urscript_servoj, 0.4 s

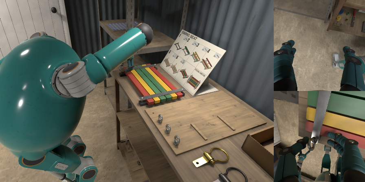R joints 136 24 -103 77 -57 58 -25, 490 142 889, -2 23 -97, 10 -97 -23, 49, tips 0 -37 146, 12 29 147, -12 29 146. L joints -37 18 9 127 -149 37 -100, 163 372 583, 51 0 -86, 0 -100 0, 126, tips 0 75 145, 12 -74 147, -12 -74 147. Torso joints 393. Base. Camera -69 -817 1441, 47 69 -55, 84 -55 3
servoj([2.3670, 0.4266, -1.7946, 1.3477, -0.9923, 1.0166, -0.4431]) # right
rq_move(157) # right
set_thumb([0.000, -0.037, 0.146]) # right
set_index([0.012, 0.029, 0.147]) # right
set_middle([-0.012, 0.029, 0.146]) # right
servoj([-0.6374, 0.3101, 0.1486, 2.2152, -2.5986, 0.6479, -1.7499]) # left
rq_move(0) # left
set_thumb([0.000, 0.075, 0.145]) # left
set_index([0.012, -0.074, 0.147]) # left
set_middle([-0.012, -0.074, 0.147]) # left
set_torso([0.393])
set_base([0.000, 0.000, 0.0000])

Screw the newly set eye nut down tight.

servoj([2.3677, 0.4946, -1.8059, 1.4281, -1.0109, 0.9967, -0.4334]) # right
rq_move(171) # right
set_thumb([0.000, -0.029, 0.145]) # right
set_index([0.012, 0.030, 0.146]) # right
set_base([0.000, 0.000, -0.0002])
